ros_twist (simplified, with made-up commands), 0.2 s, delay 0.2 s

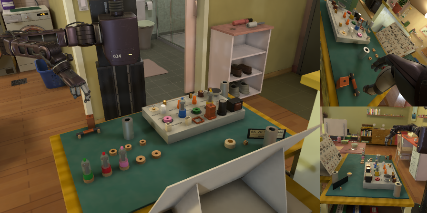R 392 -215 176, 0 0 -100, 71 70 0, 48, tips 13 9 105, 20 69 106, 5 70 105, -8 33 55, -18 33 50. Base. Camera 1367 -146 640, -85 21 -49, 27 96 -4

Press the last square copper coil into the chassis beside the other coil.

twist: {linear: {x: -0.055, y: 0.032, z: -0.064}, angular: {x: 0.01, y: 0.00, z: 1.23}}
gripper: {position: 0.048}
thumb: {thumb_x: 0.000, thumb_y: 0.000, thumb_z: 0.000}
index: {index_x: 0.000, index_y: 0.000, index_z: 0.000}
middle: {middle_x: 0.000, middle_y: 0.000, middle_z: 0.000}
ring: {ring_x: 0.000, ring_y: 0.000, ring_z: 0.000}
little: {little_x: 0.000, little_y: 0.000, little_z: 0.000}
cmd_vel: {linear: {x: 0.000, y: 0.000}, angular: {z: 0.00}}
